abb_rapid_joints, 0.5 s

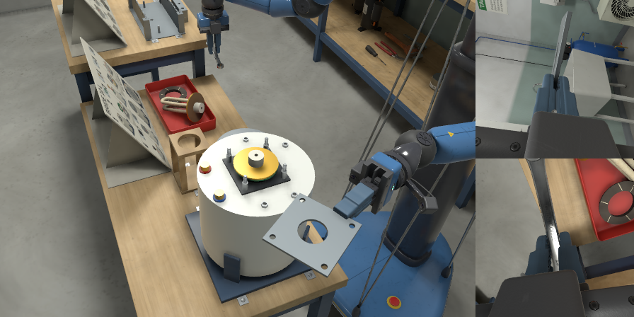R joints 63 24 68 0 -92 -136, 309 -662 900, -1 0 -100, 95 -30 -1, 13. L joints -12 -16 113 -75 -26 -16, 547 208 1104, 98 21 0, 0 0 -100, 5. Torso joints 800. Base. Camera 955 526 1691, -38 -61 -69, -85 52 1
T_ROB_R: MoveAbsJ [62.8,24.4,67.7,-0.3,-92.2,-135.5], vmax, fine, tool0;
T_ROB_R: g_MoveTo 13.2;
T_ROB_L: MoveAbsJ [-12.4,-16.1,112.8,-75.4,-25.5,-16.3], vmax, fine, tool0;
T_ROB_L: g_MoveTo 4.7;
Set_torso [800.0];
Set_base [0.0,0.0,0.0];

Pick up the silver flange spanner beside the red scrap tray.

T_ROB_R: MoveAbsJ [62.9,24.5,66.3,-0.3,-90.9,-135.6], vmax, fine, tool0;
T_ROB_R: g_MoveTo 0.1;
T_ROB_L: MoveAbsJ [-12.4,-16.0,111.3,-79.7,-25.0,-11.8], vmax, fine, tool0;
T_ROB_L: g_MoveTo 0.0;
Set_torso [836.5];
